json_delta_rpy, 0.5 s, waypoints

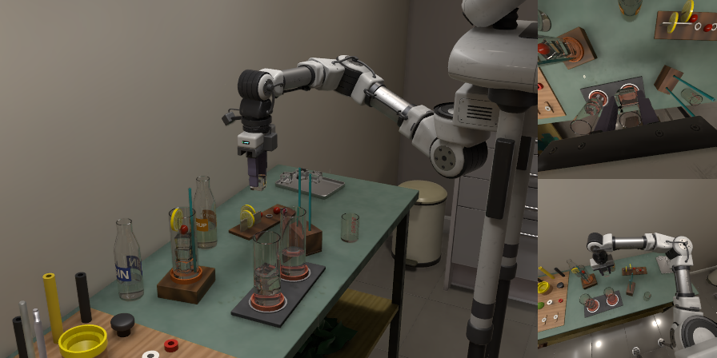R 641 260 1088, -1 1 -100, 6 -100 -1, 33. Base. Camera -78 1536 1701, 44 -81 -39, -88 -47 -1

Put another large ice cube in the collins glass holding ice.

{"arm": {"position": {"x": -63.7, "y": 109.0, "z": -10.2}, "rotation": {"roll": 0.1, "pitch": -0.1, "yaw": -0.2}, "grip": 0.21}, "base": {"forward": 0.0, "left": -0.4, "turn_left": 0.0}}
